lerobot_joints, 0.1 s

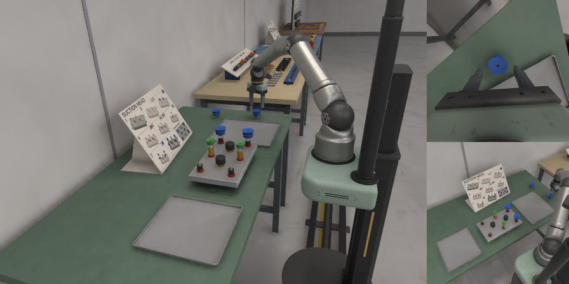R joints 52 49 5 71 -4 60 -107, 463 -485 81, 0 0 -100, -87 49 0, 70. Torso joints 522. Base. Camera 60 1218 700, 33 -84 -44, -94 -35 -5
{"j1.pos": 52.0, "j2.pos": 49.3, "j3.pos": 5.3, "j4.pos": 70.8, "j5.pos": -4.4, "j6.pos": 60.1, "j7.pos": -107.1, "grip.pos": 64, "t1.pos": 521.6, "forward.pos": 0.0, "left.pos": 0.0, "turn_left.pos": 0.0}

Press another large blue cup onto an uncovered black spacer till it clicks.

{"j1.pos": 52.0, "j2.pos": 49.3, "j3.pos": 5.3, "j4.pos": 70.9, "j5.pos": -4.4, "j6.pos": 59.9, "j7.pos": -107.1, "grip.pos": 64, "t1.pos": 521.6, "forward.pos": 0.0, "left.pos": 0.1, "turn_left.pos": 0.0}
